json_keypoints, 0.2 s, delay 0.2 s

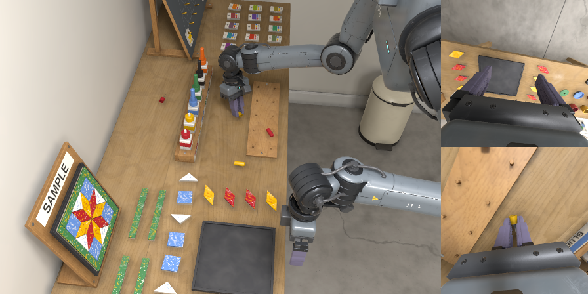R 404 -327 15, -15 15 -98, 69 72 0, 15. L 220 290 209, 0 0 -100, 0 100 0, 94. Base. Camera 335 842 1119, 7 -67 -74, -99 -11 0
{"right": {"points": [422.1, -344.6, 132.5, 392.4, -339.6, 15.1, 416.4, -314.7, 15.2]}, "left": {"points": [220.3, 290.0, 328.7, 220.3, 347.0, 208.7, 220.3, 233.0, 208.7]}, "base": [0.0, 0.0, 0.000]}

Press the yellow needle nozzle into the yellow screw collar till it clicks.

{"right": {"points": [421.7, -343.1, 163.3, 396.9, -334.4, 45.8, 410.5, -319.7, 45.8]}, "base": [0.1, 0.0, 0.000]}
